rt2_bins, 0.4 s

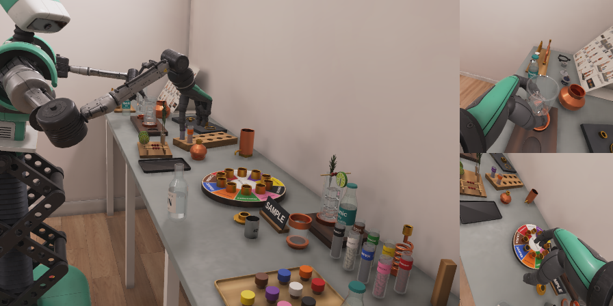R 517 -362 249, 1 -1 -100, 82 57 0, 74, tips 15 2 124, 24 91 126, 7 91 126, -10 40 66, -21 39 59. L 548 631 129, 59 34 -73, 50 -86 1, 53, tips 16 -14 124, 23 -81 125, 6 -82 125, -10 -43 56, -22 -42 51. Base. Camera 140 -1578 568, 37 88 -30, 93 -36 7

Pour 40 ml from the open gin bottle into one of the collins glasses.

0 128 128 128 128 128 128 58 128 128 128 128 128 128 128 128 128 128 128 128 128 128 128 137 131 113 128 128 128 154 128 128 128 128 128 128 128 128 128 128 128 128 128 128 128 128 128 128
